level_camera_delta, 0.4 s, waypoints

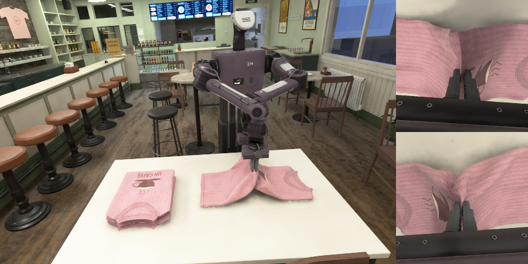R 218 603 870, 0 100 9, -100 0 0, 3. L 219 604 983, -1 100 -9, 100 1 1, 7. Base. Camera 752, -3 42 91, 100 7 0

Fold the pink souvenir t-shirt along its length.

R500444500499500500497 L501444500501501499498 B500500500
